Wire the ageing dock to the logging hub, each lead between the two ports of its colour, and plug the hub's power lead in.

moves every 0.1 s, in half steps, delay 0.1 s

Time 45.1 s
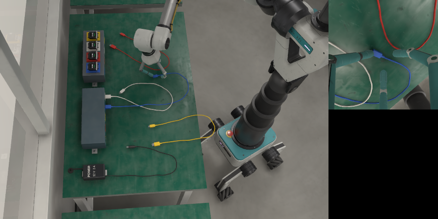C563 R513879488523597507594476526045t500471700i525514700m475515699e544779557

R503512500
R503510500
R504510501t500499500
hold
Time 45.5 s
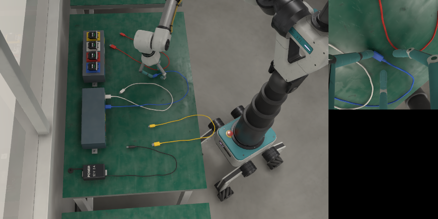C563 R513881488522597506594477527045t500471700i525514700m475515699e544780556

hold
hold
hold
Ri495498500m504497500
hold
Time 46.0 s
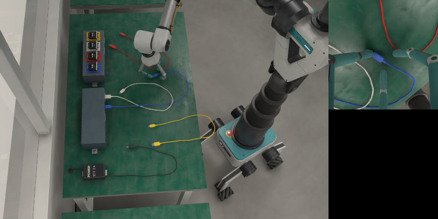C563 R512881488522597506594477527045t500471699i525514700m475515699e544780556

Ri495497500m504497500
Ri495497500m504498500
Ri496497500m504498500
Ri495497500m504498500
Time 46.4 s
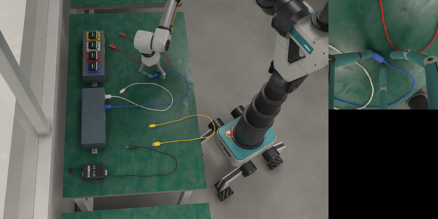C563 R512881488522597506594478527036t500471699i518511700m481511699e544780556

Ri495497500m504498500
Ri495497500m504498500
Ri495497500m504498500
Ri495497500m504498500
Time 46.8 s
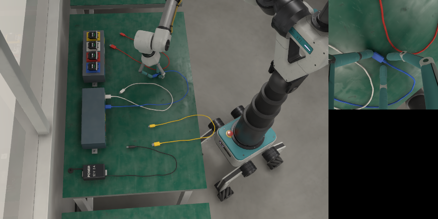C563 R512881488522597506594478527027t500470699i512507700m486509699e544780557

Ri495497500m504497500
Ri495497500m504497500
Ri495497500m504497500
Ri500500499m504498500
